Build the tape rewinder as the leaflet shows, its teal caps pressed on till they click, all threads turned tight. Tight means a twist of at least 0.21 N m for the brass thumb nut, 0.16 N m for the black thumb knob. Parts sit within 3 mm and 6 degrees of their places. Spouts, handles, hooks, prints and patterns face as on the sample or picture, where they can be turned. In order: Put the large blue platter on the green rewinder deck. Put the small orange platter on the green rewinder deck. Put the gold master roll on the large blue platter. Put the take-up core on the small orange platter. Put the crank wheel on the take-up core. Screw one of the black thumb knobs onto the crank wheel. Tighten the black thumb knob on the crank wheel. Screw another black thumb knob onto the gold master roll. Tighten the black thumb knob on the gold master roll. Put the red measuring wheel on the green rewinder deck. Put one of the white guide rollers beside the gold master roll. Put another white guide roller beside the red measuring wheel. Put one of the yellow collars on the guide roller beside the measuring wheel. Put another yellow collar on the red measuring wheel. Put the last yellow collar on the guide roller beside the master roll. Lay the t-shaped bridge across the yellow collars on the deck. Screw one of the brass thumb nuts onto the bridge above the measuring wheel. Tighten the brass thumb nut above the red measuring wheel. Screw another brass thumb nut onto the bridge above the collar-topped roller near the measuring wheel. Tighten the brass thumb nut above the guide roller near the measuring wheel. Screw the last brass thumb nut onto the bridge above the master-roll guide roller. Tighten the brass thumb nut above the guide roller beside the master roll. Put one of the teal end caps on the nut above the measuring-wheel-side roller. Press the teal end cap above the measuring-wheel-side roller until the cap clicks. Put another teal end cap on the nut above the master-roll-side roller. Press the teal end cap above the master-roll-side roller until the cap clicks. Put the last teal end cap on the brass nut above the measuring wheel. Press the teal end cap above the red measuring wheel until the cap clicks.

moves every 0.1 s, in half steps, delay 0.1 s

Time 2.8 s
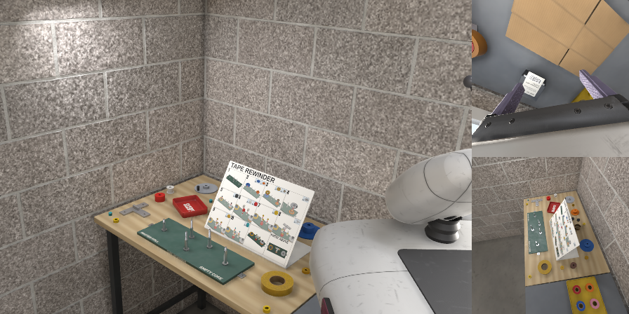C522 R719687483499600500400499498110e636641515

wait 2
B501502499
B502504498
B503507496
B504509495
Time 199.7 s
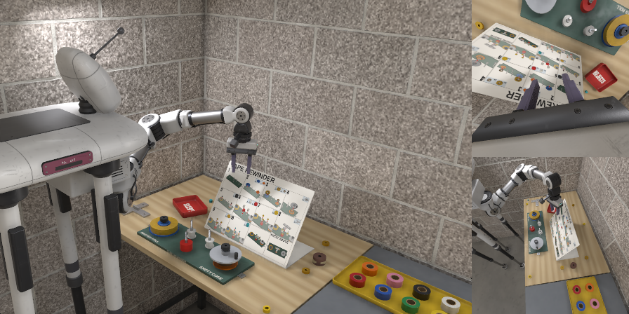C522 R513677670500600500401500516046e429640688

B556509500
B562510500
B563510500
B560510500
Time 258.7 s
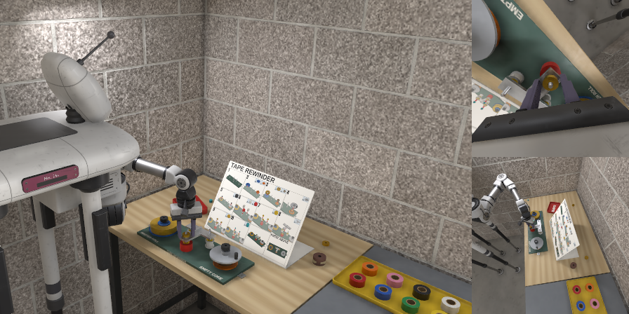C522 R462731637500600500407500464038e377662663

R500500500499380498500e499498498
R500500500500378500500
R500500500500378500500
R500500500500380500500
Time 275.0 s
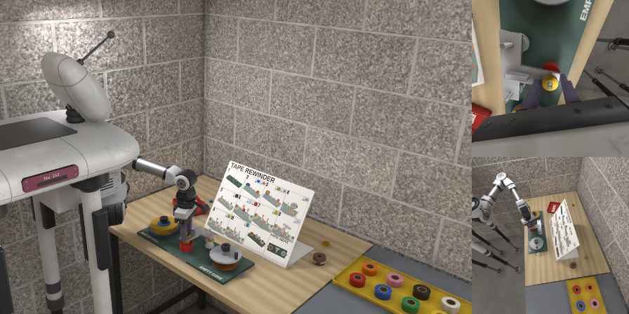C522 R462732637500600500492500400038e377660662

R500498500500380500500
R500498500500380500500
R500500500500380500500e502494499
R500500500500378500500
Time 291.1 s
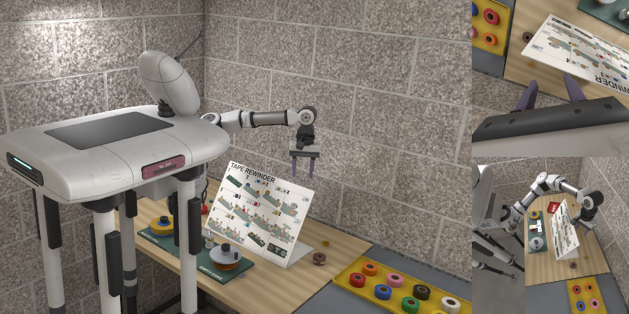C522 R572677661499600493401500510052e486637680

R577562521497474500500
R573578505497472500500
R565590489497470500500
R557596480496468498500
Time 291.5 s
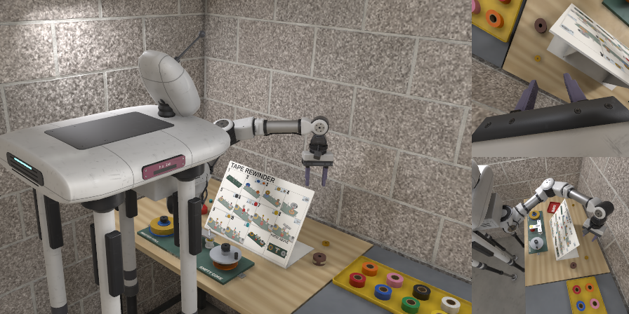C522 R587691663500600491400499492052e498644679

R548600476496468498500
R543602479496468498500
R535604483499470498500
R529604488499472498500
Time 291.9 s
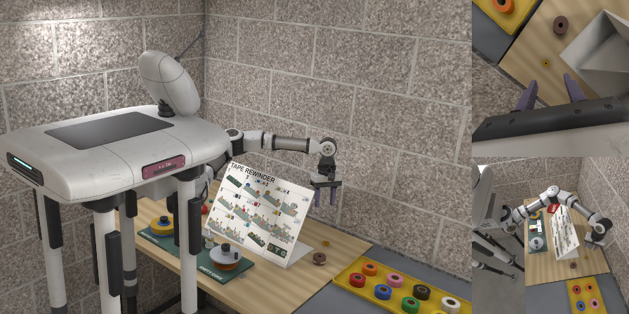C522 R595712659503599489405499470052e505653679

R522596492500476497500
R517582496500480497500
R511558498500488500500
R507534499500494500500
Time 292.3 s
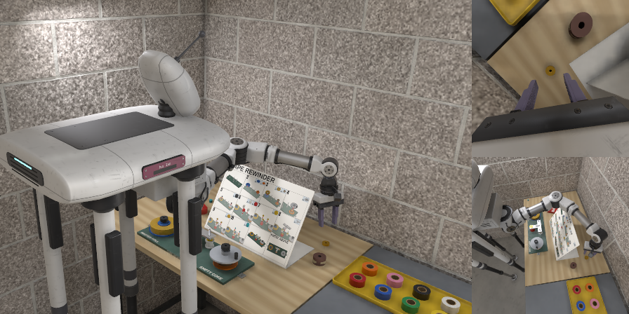C522 R599728657505599489410500457052e508661679

R503516500
R500508500
hold
R500500500500498500500
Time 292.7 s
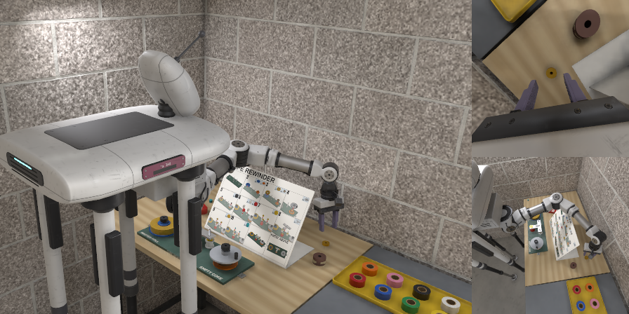C522 R599731657505599489410500456052e508662679

hold
hold
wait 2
Re503490497
R502500499e505462490
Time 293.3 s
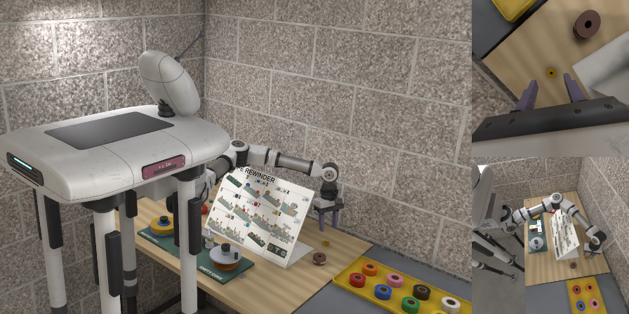C522 R599731657505599489410500456052e508661679

Re508436482
Re512422474
R500498500500502500500e515422468
Re517428464
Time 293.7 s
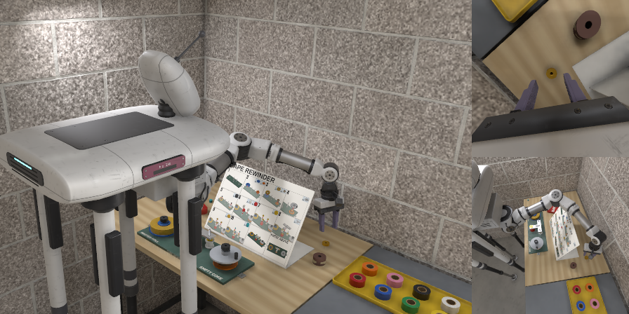C522 R599731657505599489410500456052e510651676

R501498502e518432460
Re520436456
Re520440453
Re520448453
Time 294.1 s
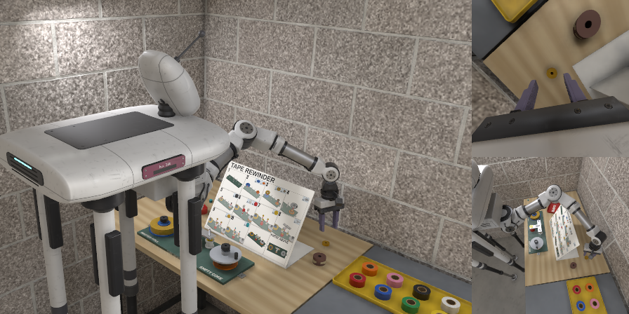C522 R599731657505599489410500456052e515635666

Re519458457
R502498499502500499500
hold
R500500500
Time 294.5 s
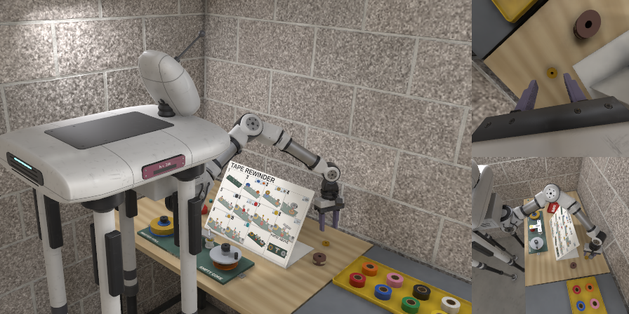C522 R599731657505599489410500456052e517629660

hold
hold
R498514501498498501500
R497530503498494501500e497526518
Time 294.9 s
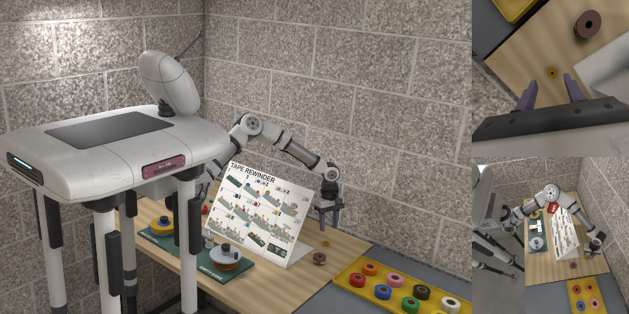C522 R599731657505599490410500456052e517630660

R494552505500490500500e495544531
R491564505500488500500e495554536
R494564502e499556533
R498556501500496500500e500552527
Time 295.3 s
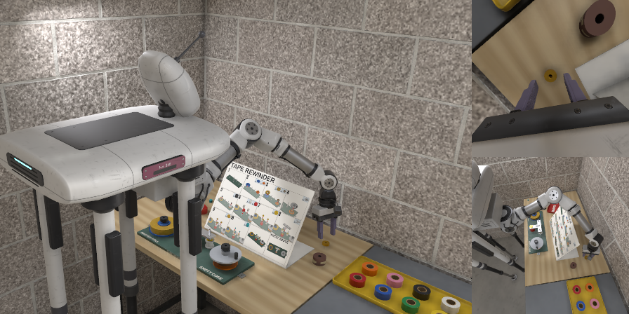C522 R598741658506599490413500450052e517637665

R500540500e500540518
R498524501500500500460e498526513
R500512500500500500460e495516510
R500506500500500500460e497514508
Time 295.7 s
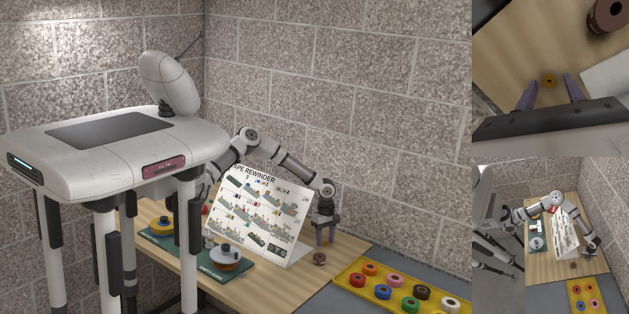C522 R598748658506599490414500449052e516646670

Re497508505
hold
R500500500500500500460
R500500500500500500472
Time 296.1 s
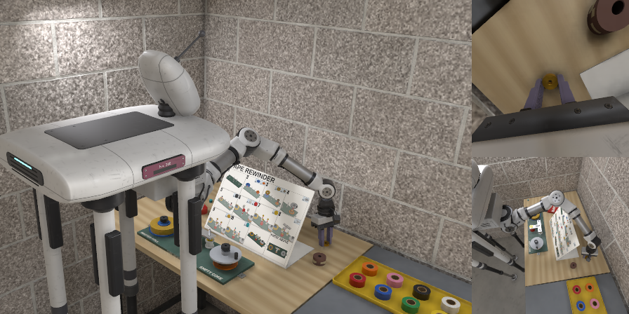C522 R598749658506599490414500450028e516647670

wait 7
R499500498
hold
hold
hold
R500484500e490500506
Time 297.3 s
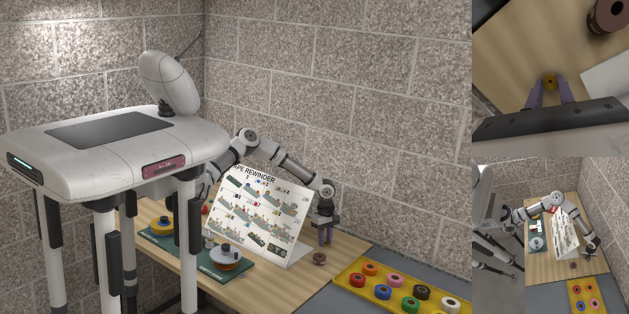C522 R598749658506599490414500450028e516647670

R500462500e479500513
R500428500e469498519
R499402498500496500500e465494520
R500384500500470500500e461480516
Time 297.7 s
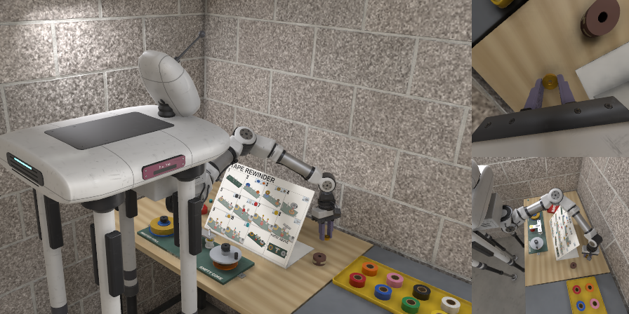C522 R598739658506599490414500450028e513647672

R501382502500444500500e467478510
R501382502498422501500e468482509
R500382500497410500500e474494512
R500382500497400500500e479506513
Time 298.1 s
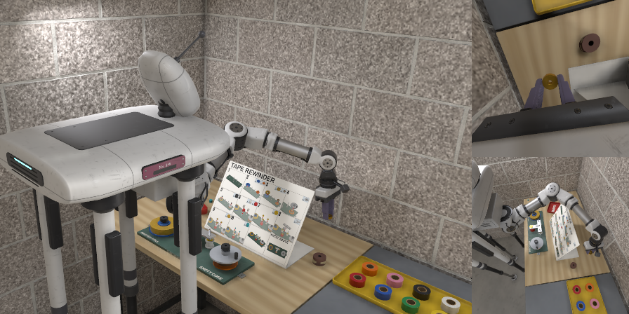C522 R598715658509599493441500420028e506643675

R497386500500396500500e490504506
R493392498498392501500e497498500
R486400496498390501500e499480493
R474414488498390501500e496480493
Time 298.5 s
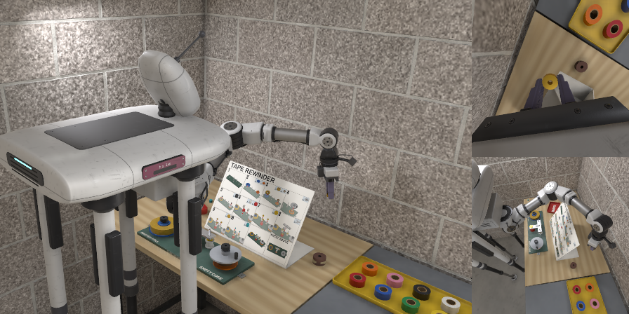C522 R597692658512599501509500400028e503643677

R462428480500392500500e488468492
R445448471500392500500e480478499
R430460463498390501500e469472501
R414480453498390501500e460474503
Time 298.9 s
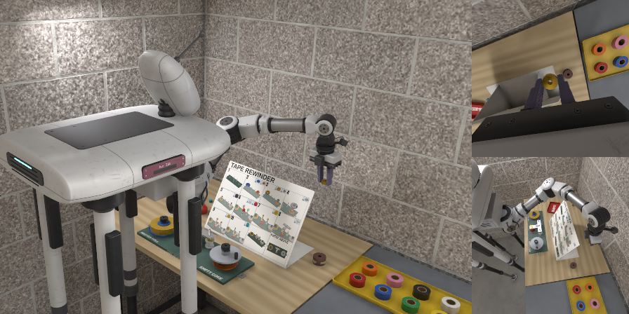C522 R587678653508599510580500440028e499637676

R403490446498394501500e457482508
R396504442498400501500e451484508
R395518440497410503500e452494512
R400538443497436503500e458514518
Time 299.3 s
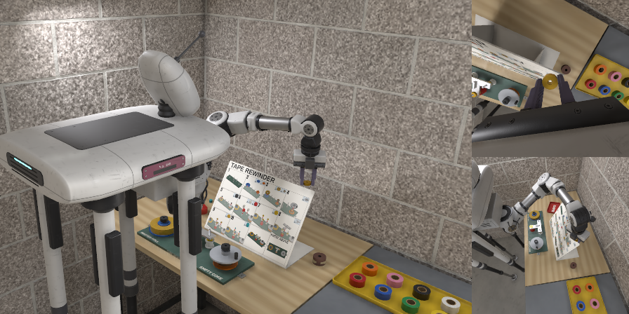C522 R570678643501599513600499498028e491634677

R409556447498466501500e462526523
R424576455e466530522
R433590460e476532518
R443602465
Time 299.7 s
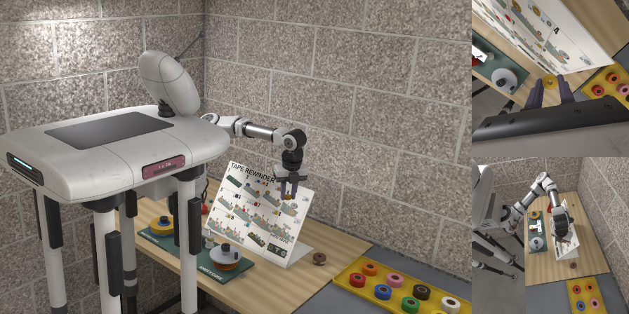C522 R551692633498599513598499520028e482638682

R448604468498500501500
R455596473
R462584477
R473562484
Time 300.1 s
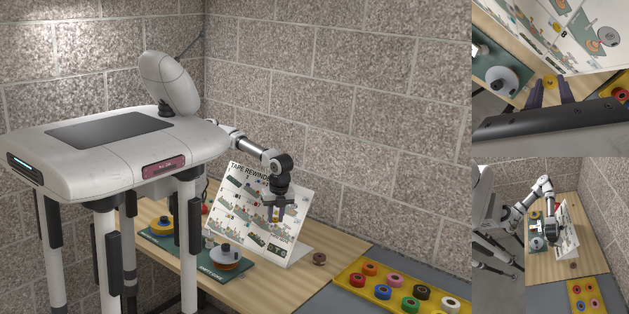C522 R542711627498599512598500520028e480644684

R484540490
R492518497
hold
hold
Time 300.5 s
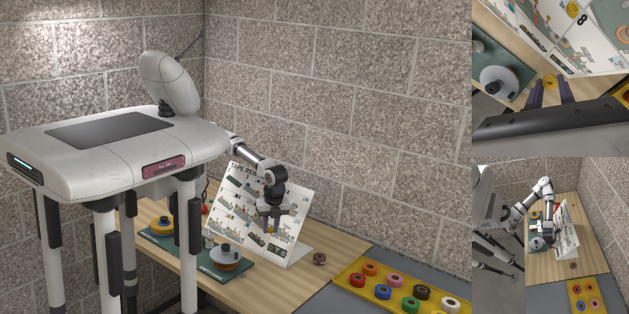C522 R539716626498599512598500520028e480646685

hold
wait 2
B498504500
B495510500
B492517500
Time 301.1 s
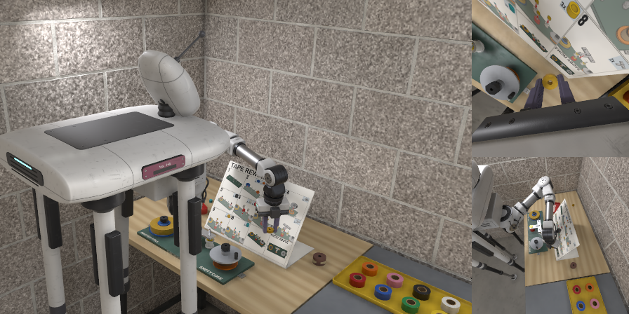C522 R539717626498599512598500520028e480646685

B489523499
B486530499
B483535499
B481539499
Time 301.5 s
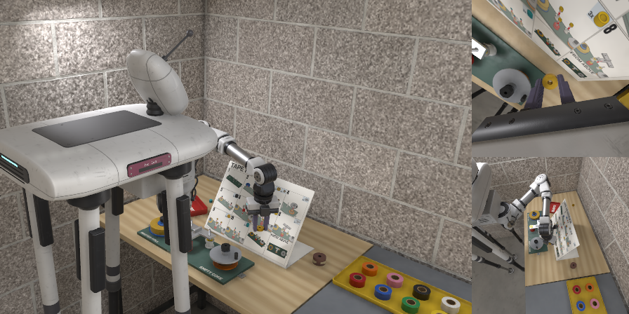C522 R526716630498599512598500520028e467646689

B480542499
B480544499
B479544499
B479543499
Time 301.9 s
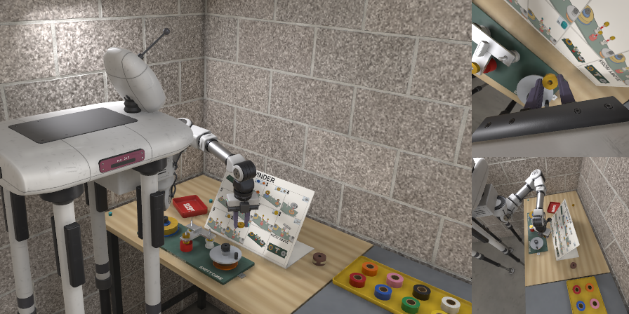C522 R508716635498599512598500520028e449646694

B480541499
B482538499
B484534499
B487528499
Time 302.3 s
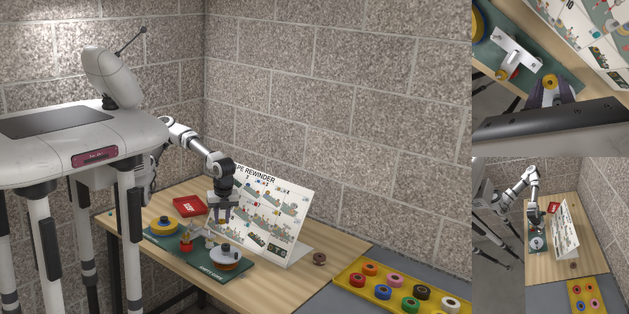C522 R493716639498599512598500519028e437646698

R501500499 B490522500
B493515500
B496508500
hold
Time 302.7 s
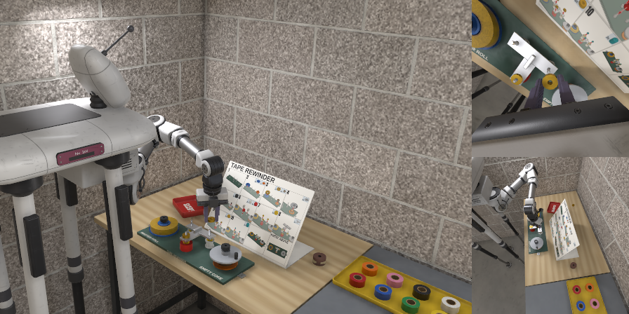C522 R484716642498599512598500519028e426646702

hold
hold
hold
hold
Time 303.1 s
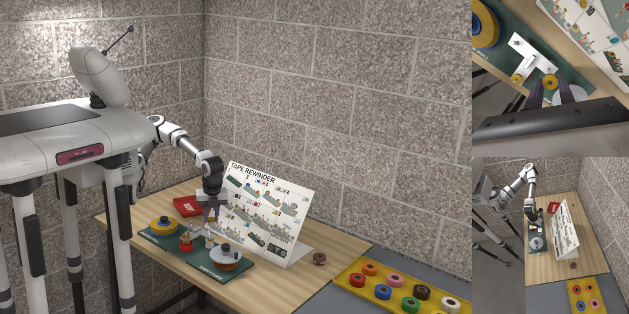C522 R485716642498599512598500519028e426646701

hold
hold
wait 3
R499510501
R497518503
